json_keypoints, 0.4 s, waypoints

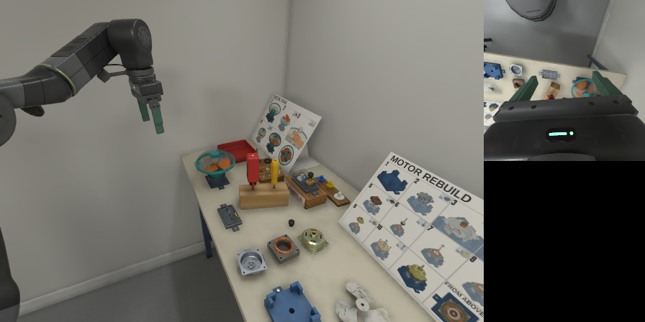R 530 303 390, 0 0 -100, 3 100 0, 110. Base. Camera 337 -371 649, 52 68 -52, 78 -62 -2
{"arm": {"points": [529.9, 303.3, 510.1, 528.0, 238.0, 390.2, 531.6, 368.0, 389.9]}, "base": [0.0, 0.0, 0.000]}

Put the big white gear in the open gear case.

{"arm": {"points": [530.4, 302.9, 510.0, 528.5, 237.8, 390.1, 532.1, 367.8, 389.9]}, "base": [111.7, 54.4, -0.102]}
